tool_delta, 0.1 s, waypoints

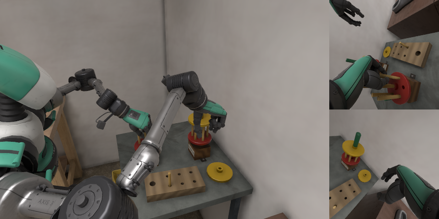R 119 385 548, 1 100 0, 84 -1 54, 41, tips 15 19 125, 23 74 126, 6 75 125, -10 40 66, -21 39 59. L -101 510 701, 18 94 29, -93 7 36, 0, tips 15 -37 124, 16 -58 126, 7 -44 70, -10 -40 63, -21 -40 57. Base. Camera 687, -2 48 88, 100 4 0

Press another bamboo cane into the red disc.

R500500500500500500499t500500500i500500500m500500500r500500500l500500498 L500500501499500500501t501498501i501502500m500500502r500500500l500500500 B501499500
